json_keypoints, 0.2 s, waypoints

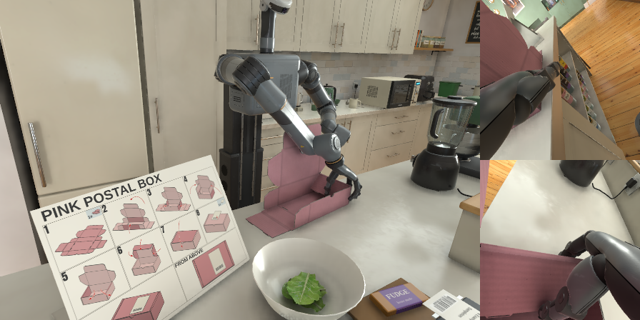R 486 22 952, -9 -6 -99, 44 89 -10, 75, tips 18 1 123, 26 74 125, 6 110 124, -15 77 122. L 317 93 932, 3 -14 -99, -15 98 -15, 27, tips 58 -103 74, 33 -141 99, 6 -153 101, -22 -144 98. Base. Camera 1090 -870 1448, -76 55 -35, 57 82 2
{"right": {"points": [497.0, 29.8, 1071.6, 465.3, -20.5, 956.9, 507.2, 64.8, 947.7], "thumb": [18.3, 0.5, 123.1], "index": [26.0, 74.5, 125.1], "middle": [5.6, 110.4, 123.9], "ring": [-15.3, 77.2, 121.7]}, "left": {"points": [313.3, 110.2, 1050.5, 313.7, 116.2, 928.4, 320.9, 69.9, 935.3], "thumb": [57.9, -103.1, 73.9], "index": [33.0, -140.6, 99.4], "middle": [5.6, -153.1, 101.4], "ring": [-21.8, -144.0, 97.6]}, "base": [0.0, 0.0, 0.000]}

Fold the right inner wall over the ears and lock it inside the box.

{"right": {"points": [494.9, 28.8, 1068.4, 465.0, -20.3, 952.9, 505.7, 65.2, 945.1], "thumb": [19.0, 1.9, 123.8], "index": [26.1, 74.2, 125.1], "ring": [-15.3, 74.7, 121.8]}, "left": {"points": [315.2, 110.5, 1050.3, 315.1, 116.5, 928.2, 322.8, 70.4, 935.0], "index": [33.1, -143.0, 96.0], "middle": [5.6, -153.1, 101.0], "ring": [-21.9, -144.4, 97.2]}, "base": [0.1, 0.0, 0.000]}
